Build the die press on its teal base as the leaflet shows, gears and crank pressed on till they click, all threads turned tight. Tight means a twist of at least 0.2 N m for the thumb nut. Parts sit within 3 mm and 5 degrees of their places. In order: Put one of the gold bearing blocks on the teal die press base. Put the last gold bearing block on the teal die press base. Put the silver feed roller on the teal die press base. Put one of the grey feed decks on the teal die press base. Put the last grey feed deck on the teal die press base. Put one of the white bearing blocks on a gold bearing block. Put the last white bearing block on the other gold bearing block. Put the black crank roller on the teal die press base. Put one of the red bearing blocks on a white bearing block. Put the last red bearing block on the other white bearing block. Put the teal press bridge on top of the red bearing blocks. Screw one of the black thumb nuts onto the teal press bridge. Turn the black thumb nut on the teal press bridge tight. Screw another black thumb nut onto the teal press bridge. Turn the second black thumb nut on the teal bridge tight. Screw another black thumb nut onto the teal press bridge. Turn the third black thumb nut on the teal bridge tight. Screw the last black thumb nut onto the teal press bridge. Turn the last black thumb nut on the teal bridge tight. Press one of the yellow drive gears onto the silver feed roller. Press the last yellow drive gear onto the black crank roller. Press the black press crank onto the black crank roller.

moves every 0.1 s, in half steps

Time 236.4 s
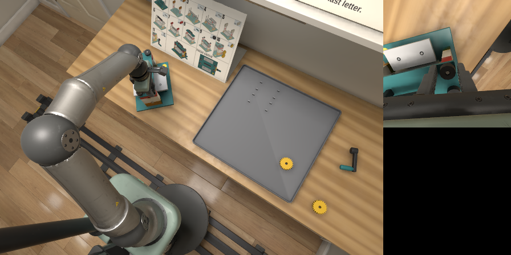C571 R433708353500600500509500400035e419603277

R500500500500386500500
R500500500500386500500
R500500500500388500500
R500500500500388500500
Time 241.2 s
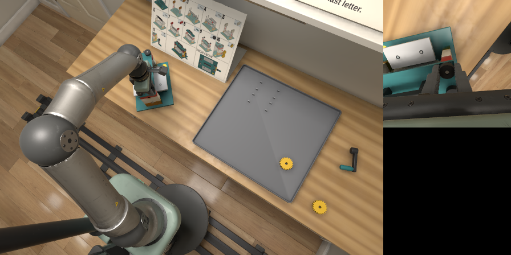C571 R433708353500600500491500400024e418603277

R502502502500612498500
R502502502500612498500
R502502502500606500500
R502502502500564500500
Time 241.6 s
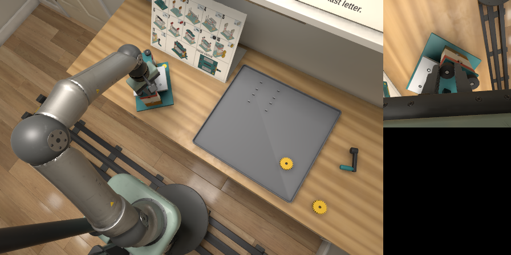C571 R433708353500600500423500437024e412604278

R502502502500514498511
R502502500500454498500
R500500500500408500500
R500498500500388502500
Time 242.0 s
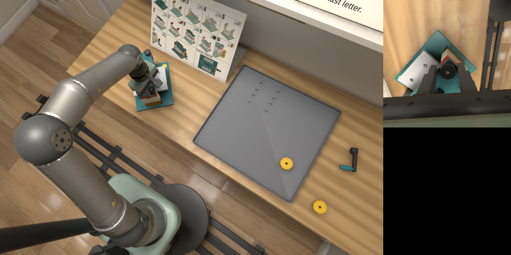C571 R433708354500600500457500410035e414604278

R500500500500386500500
R500500500500386500500
R500500500498386500500
R500500500500386500500
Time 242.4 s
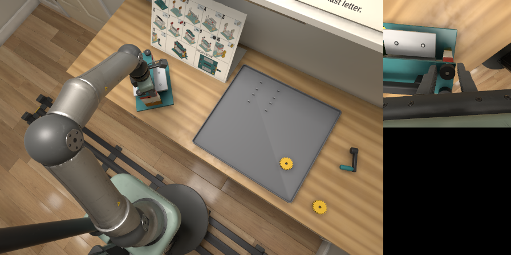C571 R433708354500600500542500409035e420603277

R500500500500386500500
R500500500500388500500
R500500500500388500500e516500500
R500500498500386500500
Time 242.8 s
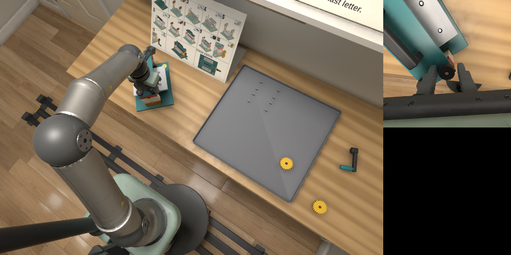C571 R433708353500600500597500474035e425602277

R500500500500386500500
R500500500500386500500
R500500500500386498500
R500500500500386498500
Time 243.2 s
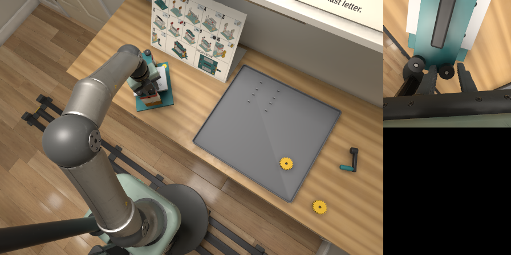C571 R433708353501600500581499558035e430602276

R500500500498388500500
R500500500498388500500
R500500500500386500500
R500500500500386500500
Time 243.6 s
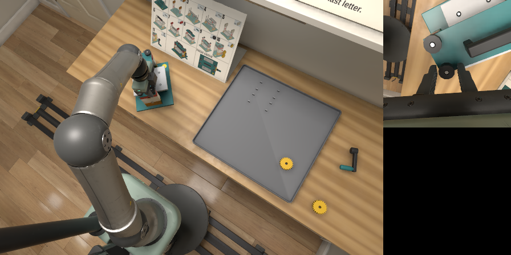C571 R433708353501600500507500600035e435602276

R500500500500386500500
R500502500500386500500
R500502500500396500500e516502500
R500500500500436502500
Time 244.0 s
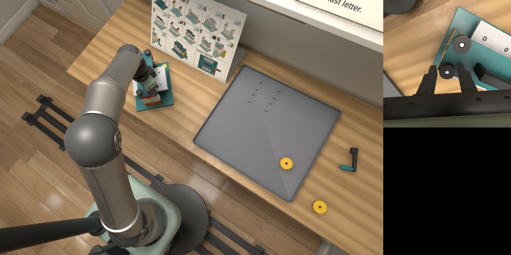C571 R433708353501600500433500575035e440603276

R500498500500478502500
R500500500
hold
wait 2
R500500500500500500481
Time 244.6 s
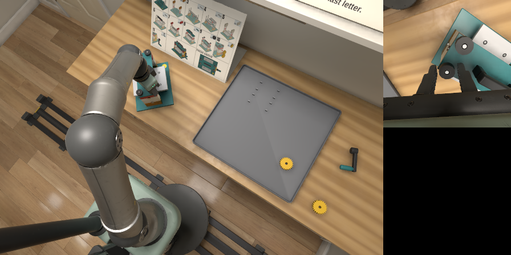C571 R433708353500600500430500572035e441603276

hold
hold
hold
R500500500500524500500
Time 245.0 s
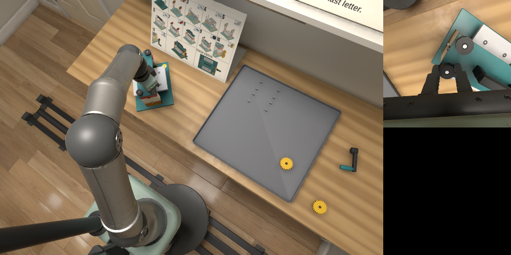C571 R433708353500600500430500572025e441603276

R500500500500566500500
R500500500500594500500
R500500500500602500500
R500500500500602500500
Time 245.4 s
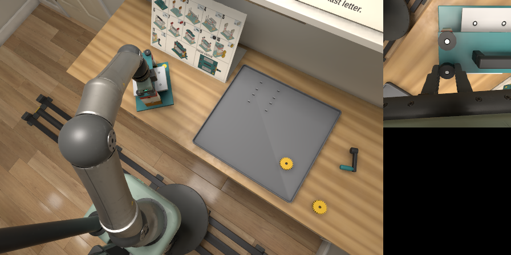C571 R433708353500600500486500599025e437602276

R500500502500602500500
R500500502500602500500
R500500502500602500500
R500500502500602500500
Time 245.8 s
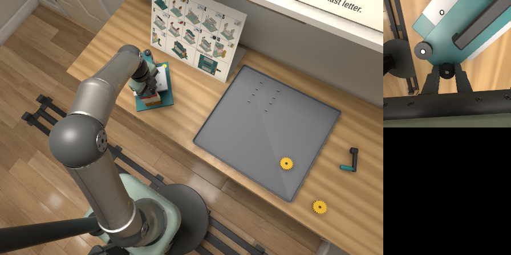C571 R433708353500600500561500580025e433602276

R500500502500602500500
R500498502500602500500
R500498502500602500500
R500498502500602500500
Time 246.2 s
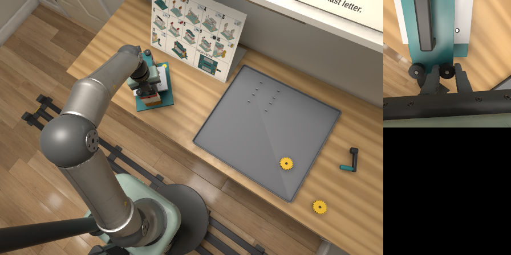C571 R433709353500600500599500513025e428602277

R501498504500604500500e472502502
R501498504500604500500
R501498504500602500500
R502498502502602500500
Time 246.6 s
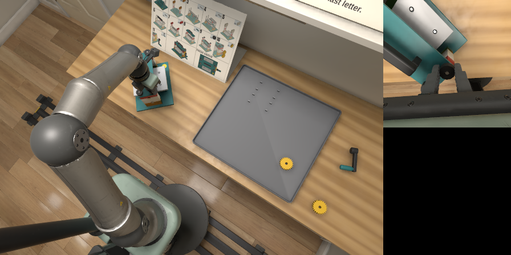C571 R433709353500600500579500438025e423602277

R500498502502602500500
R500498502500602500500
R500498502500602500500
R500498502500604498500
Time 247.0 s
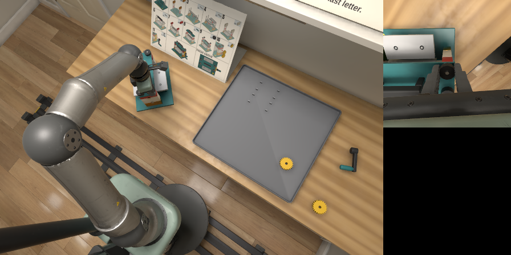C571 R433709353500600500512500401025e419603278

R500498502500604498500
R500498502502606500500
R500498502502606500500
R498500502500582500500
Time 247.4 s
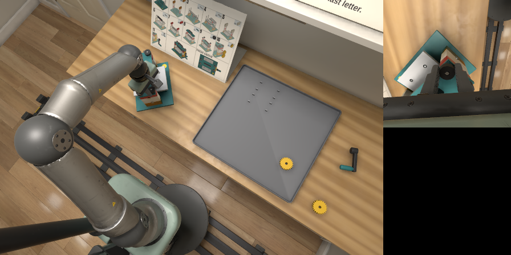C571 R433708353500600500438500421026e413604278

R498500502500540500500
hold
R502500502
hold
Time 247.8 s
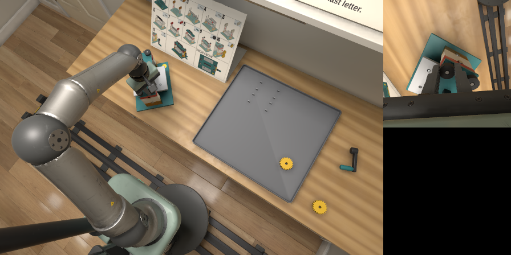C571 R433708353500600500426500433024e412604278

R502500502500512500500
R502500502500530500500
R500500502502532500500
R500500502502518500500
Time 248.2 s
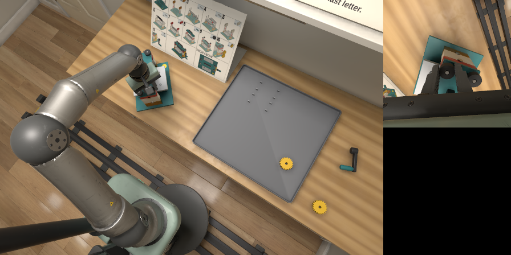C571 R433708353500600500416500445025e411604278

hold
hold
R502500502500502498513
hold
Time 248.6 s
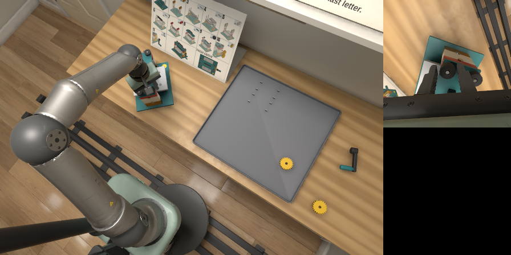C571 R433708354500600500416500446038e411604278

R500500500500502500500
hold
R500492500
R502476500
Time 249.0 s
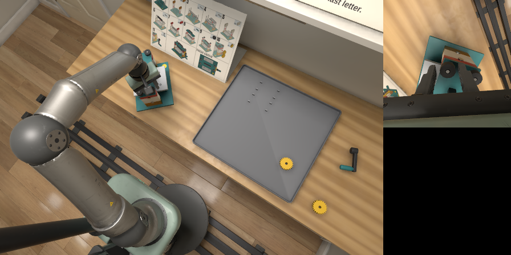C571 R433707353500600500415500447038e411604278

R510456491502502502500
R526438480505502503500
R551446464507502505500
R576478446510504506500
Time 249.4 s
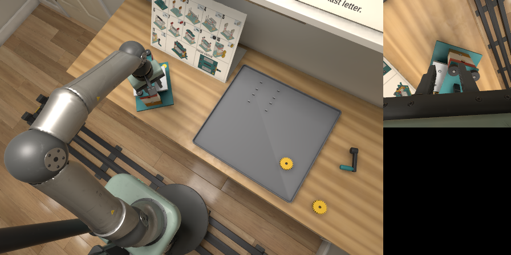C571 R442696347498600505414500448038e416599269

R588504437512506509500
R591514432514508509500
R593518431514508507500
R593518431514506507500
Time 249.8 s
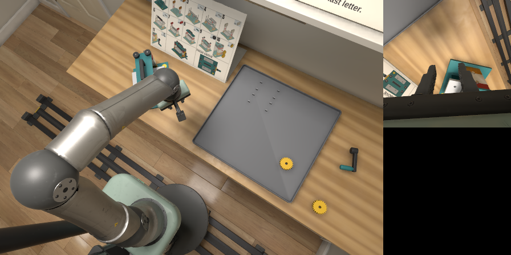C571 R462699332492598516412500453038e426594258

R592518434514506509500
R593518433516506507500e528498487
R593518433516506507500
R592518434514506507500
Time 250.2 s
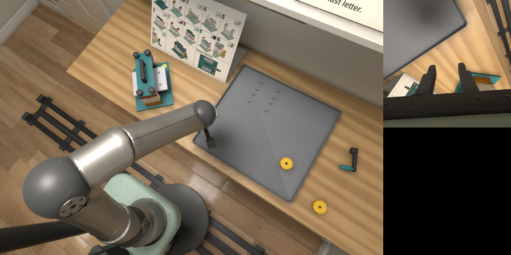C571 R483703317487595528410500457038e433593255

R593518433514506507500
R593518433514506507500
R593518433516508507526
R593516433515508505500
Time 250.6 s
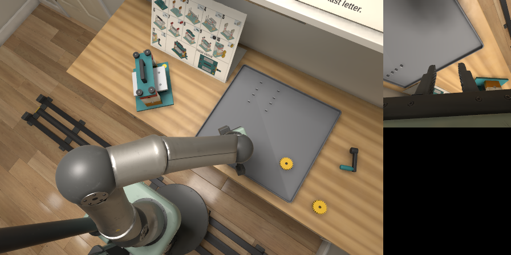C571 R503707302484590540407500463053e444596260

R595516433515506505500
R593518433516506507500
R593518433516506507500e590544525
R593516433515506505500
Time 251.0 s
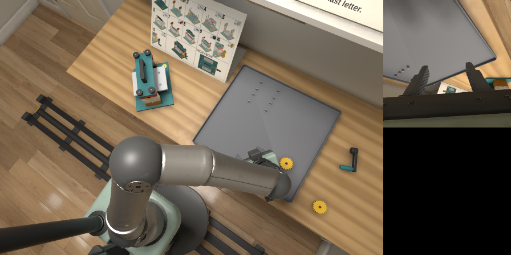C571 R525711287482584552406500467064e462604265

R595518433515506505500
R595518431515508505500
R593518433515508505500
R593516433515506505500
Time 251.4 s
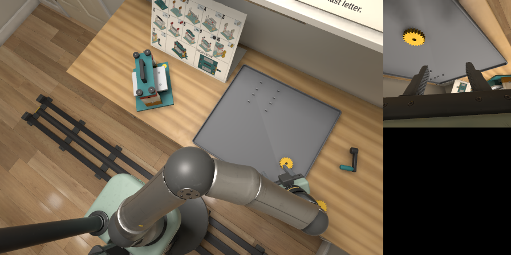C571 R546715271481576562404500472064e485616262

R595516431517506504500
R595518431517508504500e587574449
R595516433517508504500e579578443
R594516435517508502500e573582432
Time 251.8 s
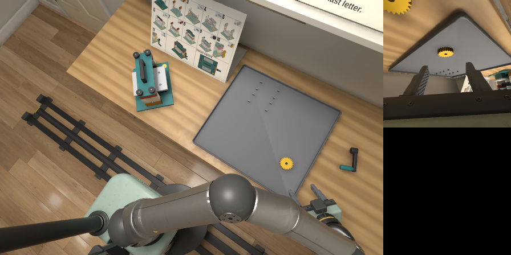C571 R567718256482567572403500476064e504633250

R590518434515508503500
R585522440515506503500
R566528456513506501500
R534532478
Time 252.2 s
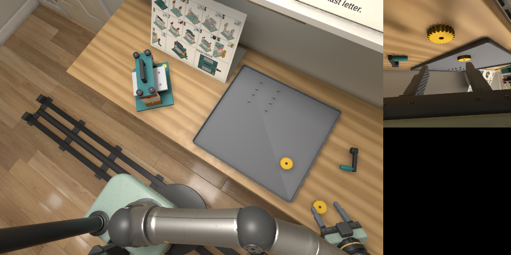C571 R583724244484559579402500480064e516652233

R512524497
R502512502
hold
hold
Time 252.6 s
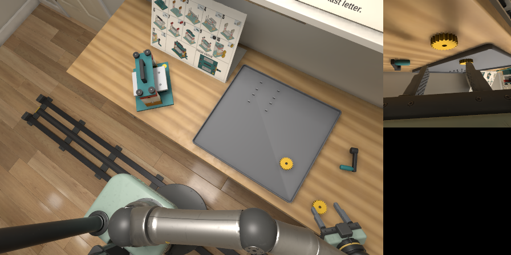C571 R583726244484559579402500480064e517655232

hold
R502512502
R503526503500500502500
R501538504
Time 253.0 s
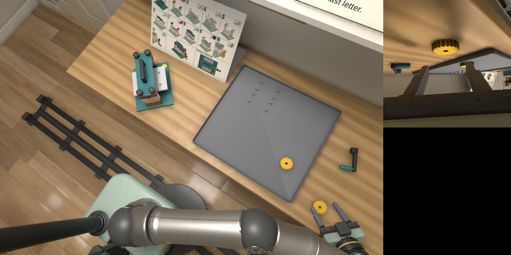C571 R584730244484559579402500481064e518657232

R500542502
R500536502
R500528500
R500514500
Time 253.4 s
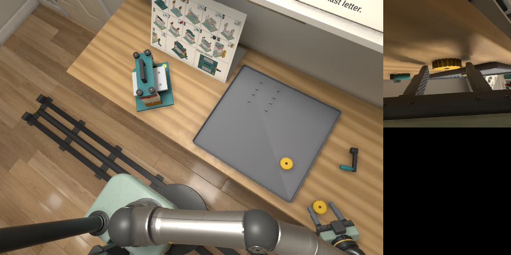C571 R584737245484559579402500480064e519662231

hold
hold
R500500498500500500468
hold
R500500500
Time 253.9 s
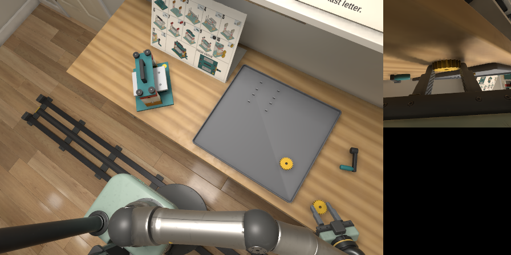C571 R584737244484559579402500481043e519662231

hold
R495498507498500498500
R486492518493500497500e490470535
R468480540485500497500e476440567
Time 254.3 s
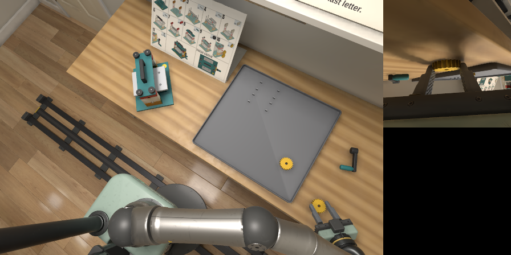C571 R582737246485560578402500481043e519659234

R451470565474500496500
R436462580468500495500
R429460586466500494500
R429458586466500494500e407410603
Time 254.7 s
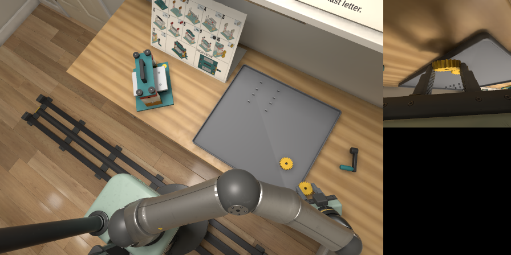C571 R569729263488577563402500482043e505637256

R433460583466500495500e403426594
R446466568472500496500e416444571
R463476545481500496500
R481488525489500498500
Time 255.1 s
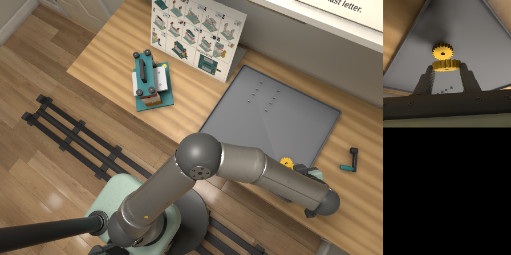C571 R557722278492588546402500482043e487624272

R492496510
hold
hold
hold
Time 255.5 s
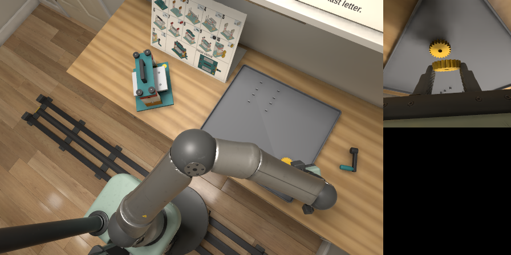C571 R556721279492589545402500482043e486624273

B500502500
B500510500
B500520500
B500531501
